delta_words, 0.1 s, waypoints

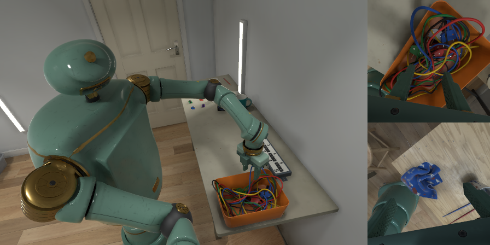R -62 632 22, 0 100 0, -24 0 -97, 110. L 173 661 529, 1 100 1, 53 0 -85, 45. Base. Camera 839, -8 59 80, 99 14 0

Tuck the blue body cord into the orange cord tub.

R right 0 L right 29 away 59 cw 10 B500500500
